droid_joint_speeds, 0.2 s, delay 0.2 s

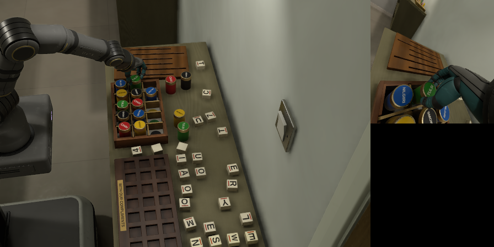R joints 29 23 49 116 5 15 -35, 470 182 81, 0 1 -100, 72 69 1, 32, tips 13 16 104, 19 61 106, 3 60 106. Torso joints 489. Base. Camera 409 -987 1139, 14 66 -74, 98 -17 3

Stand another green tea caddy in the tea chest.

[-0.02, 0.03, -0.02, 0.01, -0.02, -0.04, 0.00, 0.60, -0.005, -0.056, 0.010, 0.005, 0.040, 0.009, 0.000, 0.020, 0.005, 0.000, 0.000, 0.000, 0.00]
